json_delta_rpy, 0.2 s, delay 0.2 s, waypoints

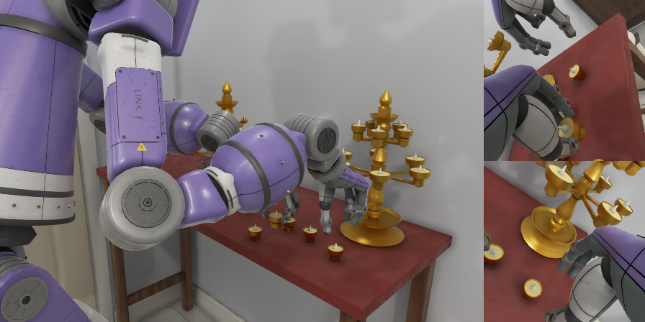R 295 -453 99, 5 -2 -100, 93 -37 6, 52, tips 15 13 124, 24 80 125, 6 80 125, -10 40 66. L 317 -306 72, 30 3 -95, -24 97 -5, 24, tips 15 -27 124, 24 -65 125, 6 -66 125, -10 -42 56. Base. Camera -406 -649 431, 82 49 -29, 51 -86 1

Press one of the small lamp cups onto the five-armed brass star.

{"right": {"position": {"x": -0.6, "y": 0.4, "z": 0.0}, "rotation": {"roll": 0.0, "pitch": 0.1, "yaw": 0.5}, "grip": 0.55, "thumb": {"thumb_x": 0.0, "thumb_y": 0.3, "thumb_z": 0.0}, "index": {"index_x": 0.0, "index_y": 0.2, "index_z": 0.0}, "ring": {"ring_x": -0.1, "ring_y": 0.8, "ring_z": -0.7}}, "left": {"position": {"x": 15.8, "y": 61.9, "z": 73.8}, "rotation": {"roll": -0.2, "pitch": 0.1, "yaw": 0.0}, "grip": 0.10, "thumb": {"thumb_x": 4.5, "thumb_y": -34.5, "thumb_z": -13.5}, "index": {"index_x": -3.0, "index_y": 18.0, "index_z": -6.0}, "middle": {"middle_x": -0.7, "middle_y": 16.6, "middle_z": -7.0}, "ring": {"ring_x": 0.0, "ring_y": -0.5, "ring_z": -0.5}}, "base": {"forward": -0.5, "left": 0.1, "turn_left": 0.0}}
